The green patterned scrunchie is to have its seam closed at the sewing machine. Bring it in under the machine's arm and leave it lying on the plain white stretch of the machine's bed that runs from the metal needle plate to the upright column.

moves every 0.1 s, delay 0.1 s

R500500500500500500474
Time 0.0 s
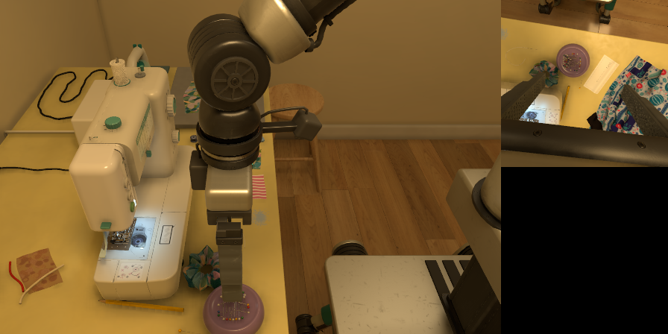C540 R495609339500600500501500400128e568492356

R499506504500501502500
R496514511501502506500
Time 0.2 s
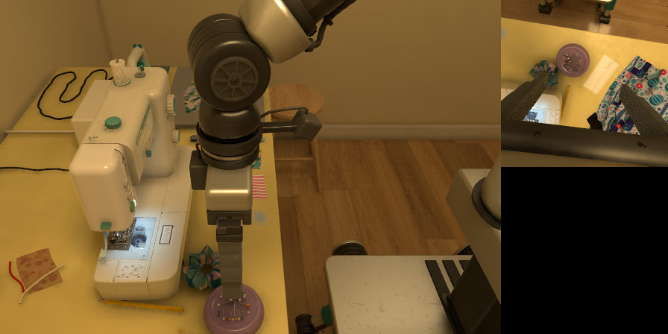C540 R495609339500600500501500400110e568492356

R493523518501503512500
R491528522502505517500
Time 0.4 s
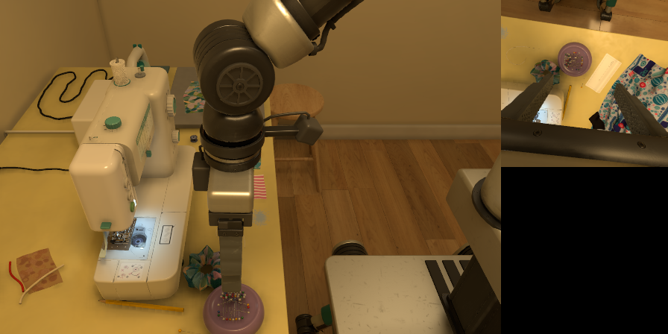C540 R494612341496600501500501400102e569492356

R491529523502506519500
R490528523503506521500
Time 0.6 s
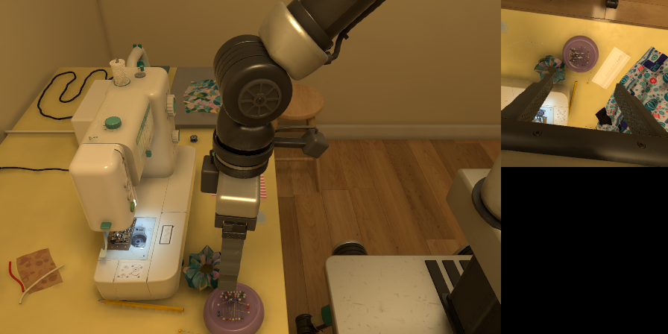C540 R492618346484599502496502400102e570491356

R490526522503506521500
R491525521502506521500
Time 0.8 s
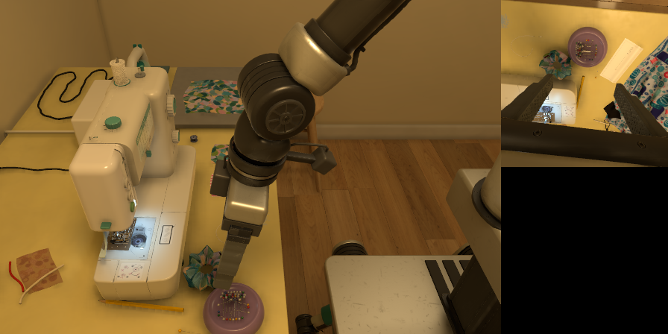C540 R491621349475597504493503400102e571491356

R492524520502506521500
R492524520502506521500
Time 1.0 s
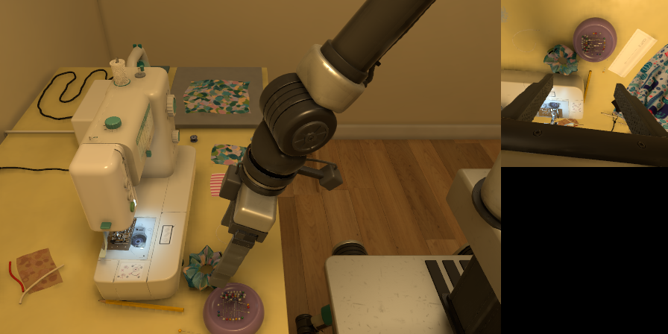C540 R489626352464593507489503401102e571491353

R492524520502506521500
R490523521502506522500
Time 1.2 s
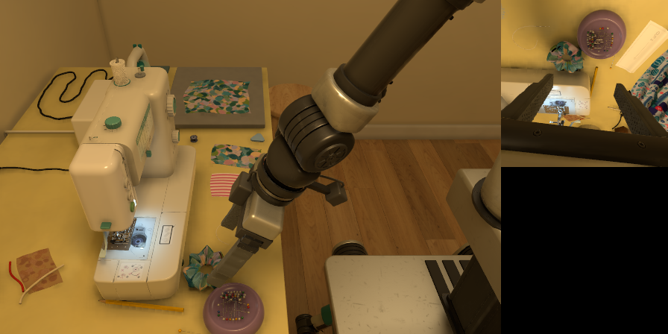C540 R488630356454588509485502401102e570493346

R489524524503506522500
R489526527503506521500
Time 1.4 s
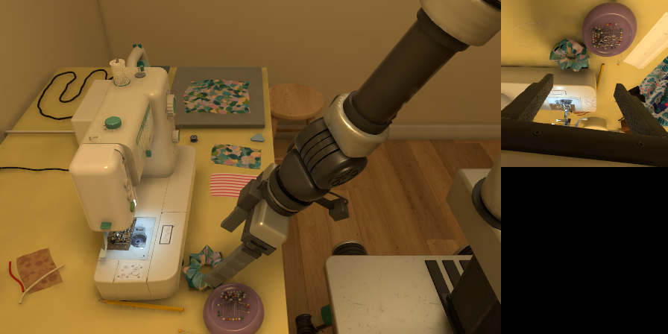C540 R487634359444582511482501402102e567498336

R491526526503505516500
R494524523502503510500
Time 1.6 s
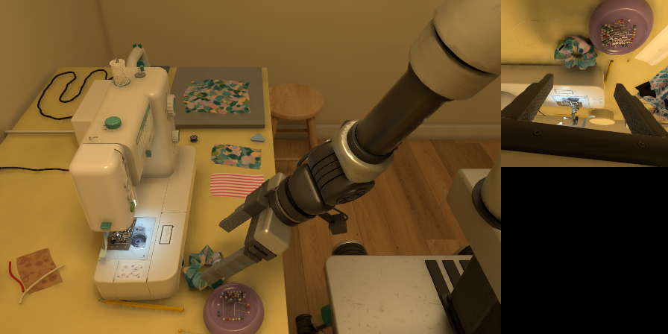C540 R485639363436575514478500402102e563505326

R497517516
R499510509
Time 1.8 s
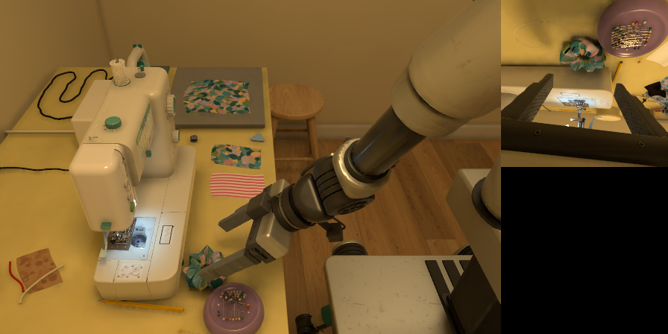C540 R484643368432571517477500403102e555515320

hold
hold
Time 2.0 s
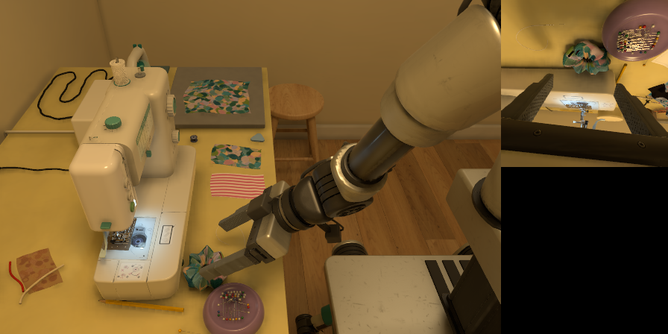C540 R484644368431571517477500403102e554516320

hold
R494512501
R487523503
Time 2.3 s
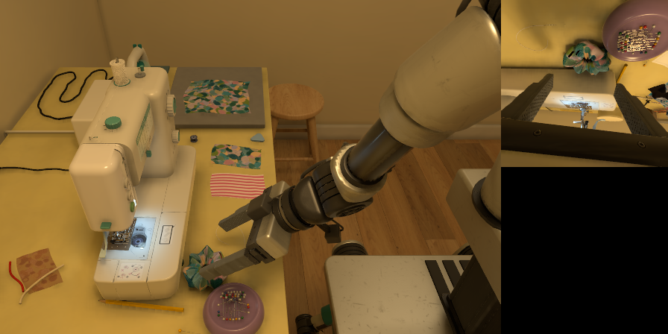C540 R484644369431571517477500403102e554516320

R483534504500501500500e475537492
R483538504
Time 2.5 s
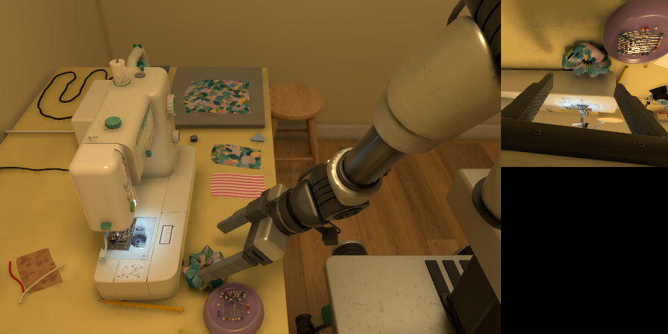C540 R482647369431571517477500403102e551519320

R488534502
R491527502
